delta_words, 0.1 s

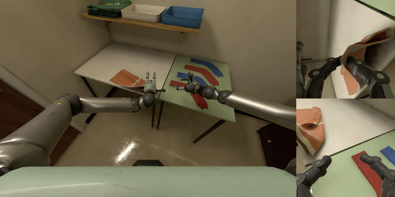R 229 535 555, -50 40 77, 77 -19 60, 50, tips 0 -35 145, 23 102 130, 0 33 146, -23 102 129. L 21 535 537, 8 40 91, 0 92 -40, 0, tips 0 10 146, 23 -78 145, 0 -6 148, -23 -78 145. Base. Head 0 53. Camera 1439, 0 80 60, 100 0 0

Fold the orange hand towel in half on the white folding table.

R left 1 down 1 away 2 ccw 1 tipleft 1 close 1t500499500i500499500m500499500r500500501 L right 2 up 30 away 8 ccw 1 open 1t500466476i500500500m500548459r500499500 B500500500 E499500
